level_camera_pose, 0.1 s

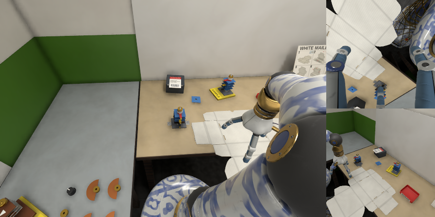R 302 495 306, 0 100 0, -97 0 -26, 142, tips 0 -82 147, 71 41 147, -71 41 147. Base. Head -15 47. Camera 691, 0 73 68, 100 0 0
R576624326500600500403500474142t500500500i500500500m500500500 B500500500 E500500

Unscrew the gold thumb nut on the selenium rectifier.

R573624330500600500402500480129t500511500i491495500m509495500 B502500500
